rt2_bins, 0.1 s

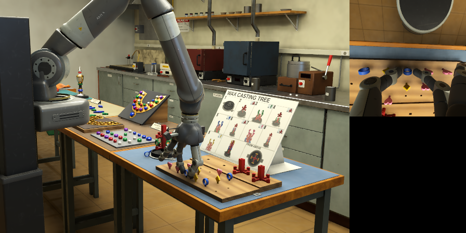R 407 -292 27, 1 6 -100, 21 98 6, 26, tips 0 -26 176, 30 121 160, 0 24 178, -30 124 157. Base. Camera -616 -1223 480, 71 68 -19, 70 -72 1

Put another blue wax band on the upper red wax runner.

0 128 128 128 128 128 128 225 128 128 128 128 128 128 128 128 128 128 128 128 128 128 128
